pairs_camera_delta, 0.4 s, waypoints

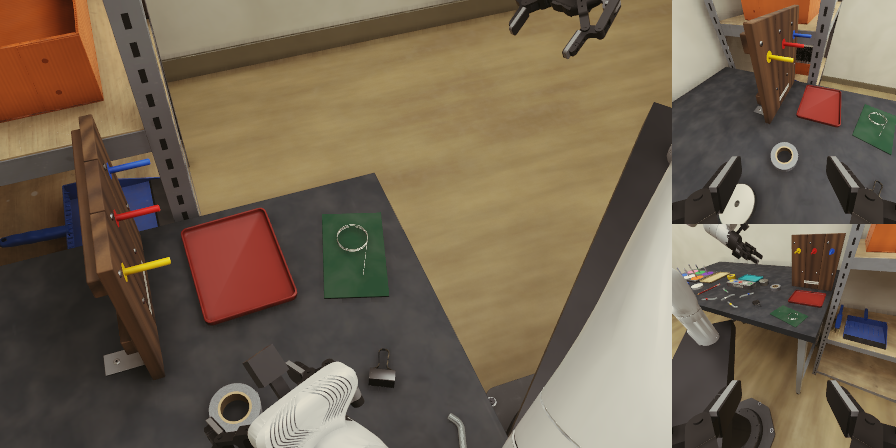R 303 -275 946, -57 82 7, -69 -52 50, 85. L -77 172 626, -51 -11 85, 77 -49 40, 85. Camera 1607, -1 -63 -78

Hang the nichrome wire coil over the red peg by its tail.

L: position x=+7 y=-10 z=+9 rotation rx=-1.0 ry=+0.6 rz=+0.8
